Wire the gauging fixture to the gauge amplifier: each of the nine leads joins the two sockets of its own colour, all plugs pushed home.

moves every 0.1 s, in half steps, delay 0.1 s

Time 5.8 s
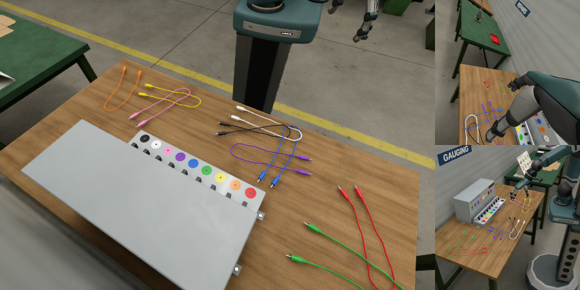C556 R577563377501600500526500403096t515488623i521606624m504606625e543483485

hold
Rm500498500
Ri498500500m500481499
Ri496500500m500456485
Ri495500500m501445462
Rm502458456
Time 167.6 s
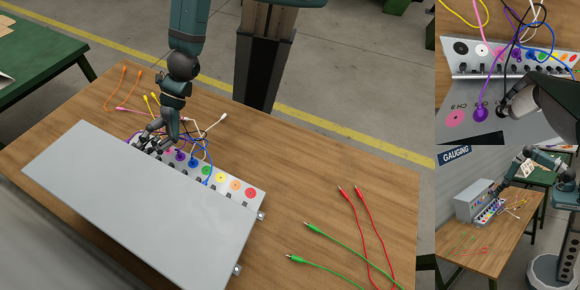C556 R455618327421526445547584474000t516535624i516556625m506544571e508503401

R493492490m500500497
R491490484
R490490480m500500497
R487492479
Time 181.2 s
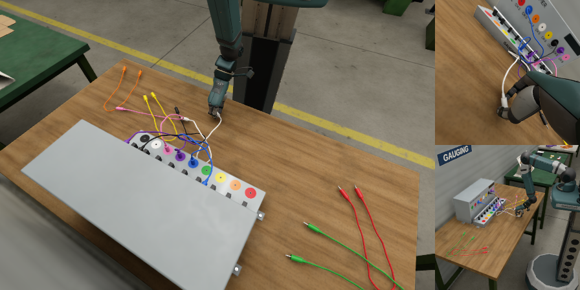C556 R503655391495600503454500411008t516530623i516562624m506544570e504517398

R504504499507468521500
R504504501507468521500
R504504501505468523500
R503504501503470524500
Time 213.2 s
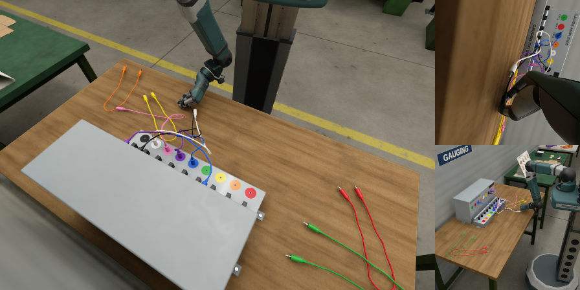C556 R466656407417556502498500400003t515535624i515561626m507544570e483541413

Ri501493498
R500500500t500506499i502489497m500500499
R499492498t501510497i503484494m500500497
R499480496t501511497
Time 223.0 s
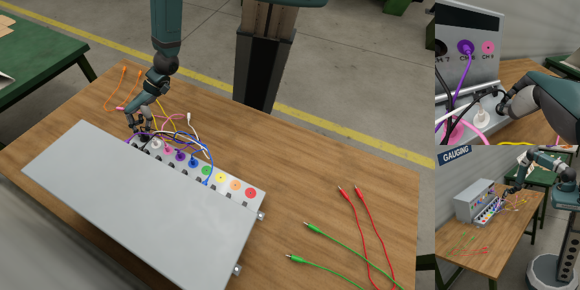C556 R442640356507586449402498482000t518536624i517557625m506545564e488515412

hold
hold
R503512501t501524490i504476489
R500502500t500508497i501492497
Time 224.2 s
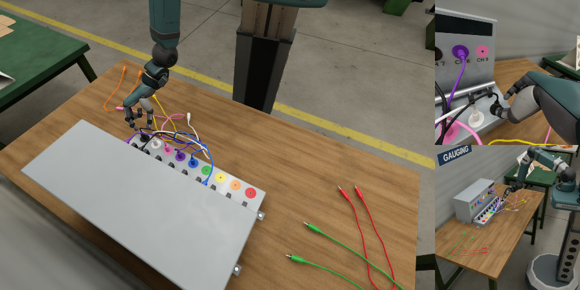C556 R442635361507586450401500485015t517526624i516567625m506544567e488510414

R523446526m500501504
R521458521m500500502
R512476511m500500502
Rm500500502
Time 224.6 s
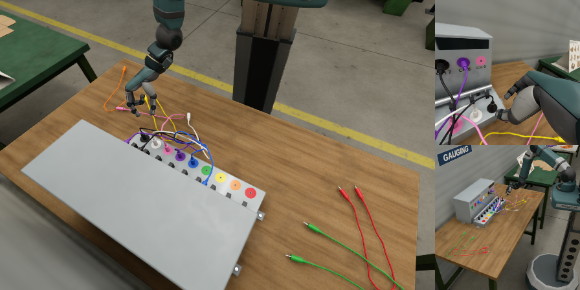C556 R446625366507587450401499485017t515525624i515569625m506544571e490499418

Rm500500502
R501502497499500498500
hold
R500500500m500499501
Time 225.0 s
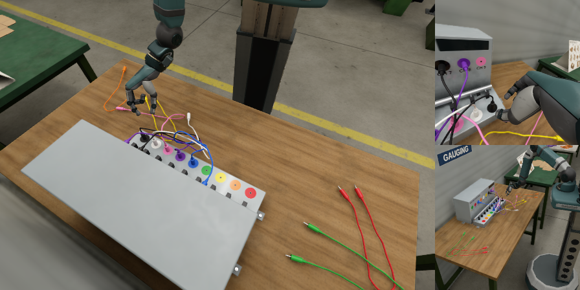C556 R446625366507587450401500485017t515525624i515569625m506544573e491498418

R501500502500500500500t500504500i500497500
R511504513t501508499i501493499
R526510528498502501500t500503500i500497500
R543518543t500510498i501491498m500500499
R555524556497504499500t499498500i499502500m500501500
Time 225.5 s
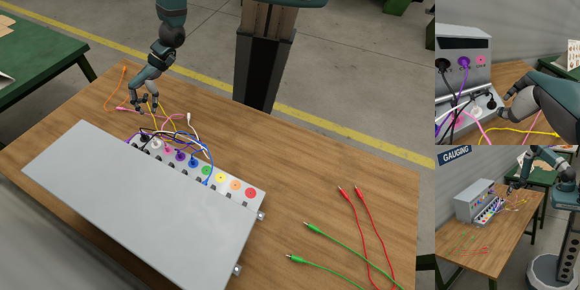C556 R448626368507586450401500486009t516530624i516564625m506543574e491497418

R565530567497504499500t500508498i500493498m500500499
R570532574497504499500t500495501i499504501m500500501
R572532574497504499500t500496501
R572532574496504499500
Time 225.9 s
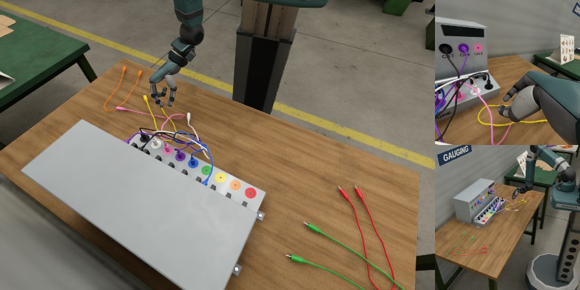C556 R461631382506585448401500488003t515534623i516560624m506543573e489500418

R565536567496504499500
R556540558497504499500
R540544542497504499500
R525544526
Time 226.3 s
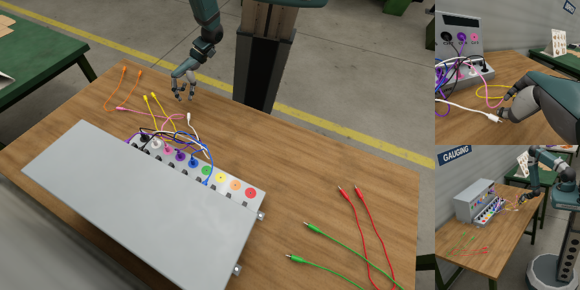C556 R474639396504584446400500492010t515529624i515565625m506543574e485510416

R512540513498502501500
R506530505
R502518499
hold
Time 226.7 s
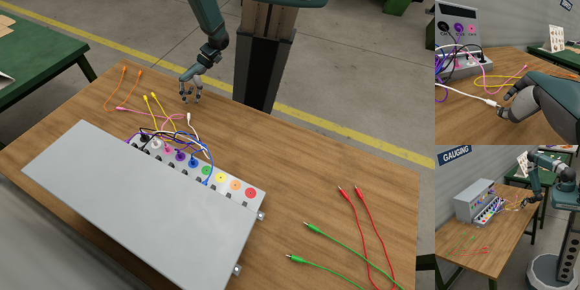C556 R478646399503583445400500493010t515529624i515565625m506543574e483521415

hold
hold
hold
R494504487500498500500
R489508472
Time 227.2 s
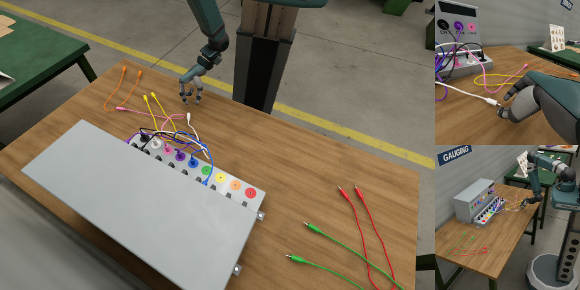C556 R478647399504583445400500493010t515529624i515565625m506543574e483522415

R485514459500494500500
R484520457500494500500
R488524468
R493526483
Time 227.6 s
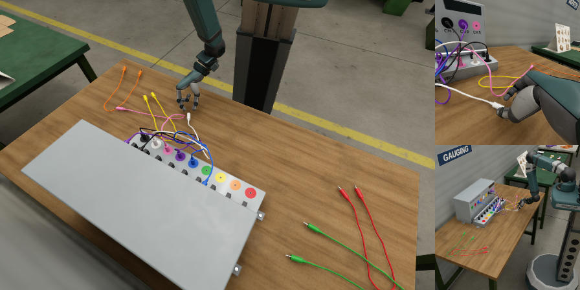C556 R475650392506583445401500490010t515529624i515565625m506543574e485522412

R498524494
R499520498500500500500
hold
R500504500
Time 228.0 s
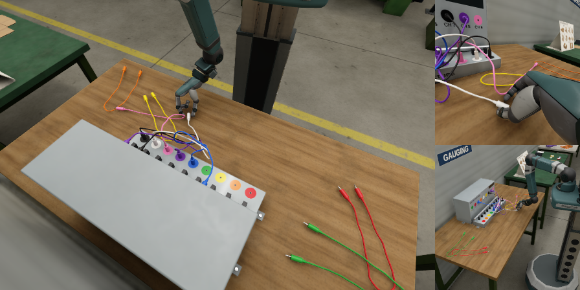C556 R474655389506583445401500489010t515529624i515565625m506543574e485527411

Rt499505500i500497500
hold
Rt499505500i500497500
Rt499505500i500496501
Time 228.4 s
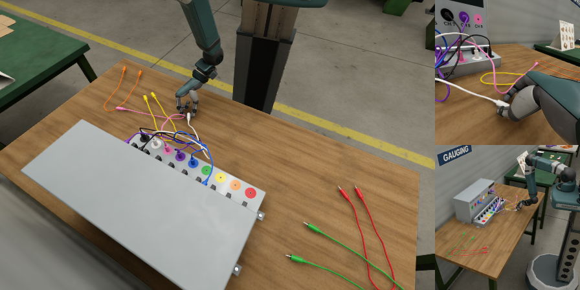C556 R475655389506583445401500489006t516531625i515562625m506543574e485527411

Rt499505500
Rt499505500i501495500
Rt499501499
Rt499503499i500496499m500500499
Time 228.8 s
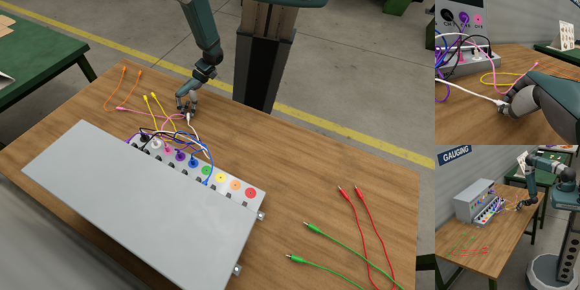C556 R474655389506583445401500489002t516535625i516559626m506543574e485527411

R500502500503498501500i500496499m500500498
R502500499513490502500m500500497
R502500499524480503500
R502502499529474506500
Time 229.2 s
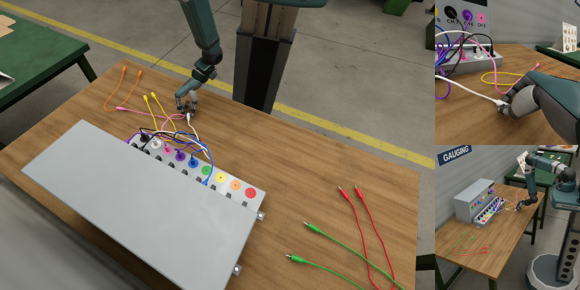C556 R474655389508586450401500484002t516535625i516559626m506543572e485526411

R502502499527472506500
R504502501528472508500
R504502501526470509500
R506502500524468509500
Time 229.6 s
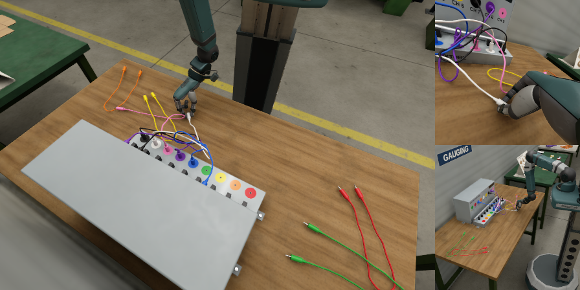C556 R475655390511595469406499465001t517535625i516559626m506543571e486520411

R506502498524468509500
R504504499523468512500
R504504499521468512500
R506504498519468513500
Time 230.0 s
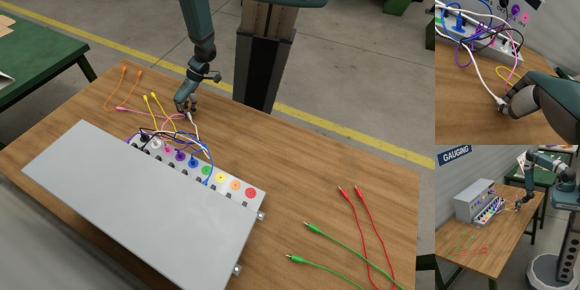C556 R475655390508599487416499445001t517535625i516559626m506543571e488516411

R506504498519466513500
R506504500517466515500
R508504499517466515500
R508504499516466516500
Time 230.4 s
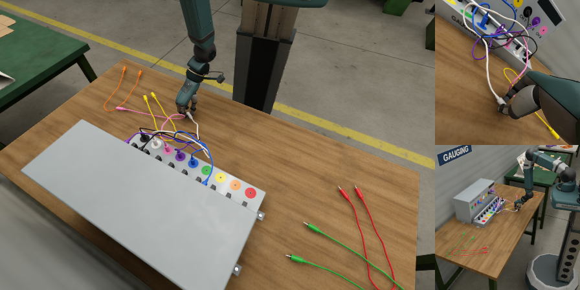C556 R475655390500600499429499430002t517535625i515560626m506543571e489515410

R509506501516466518500
R509506501514466519500
R509506501512468519500
R509506501510468520500
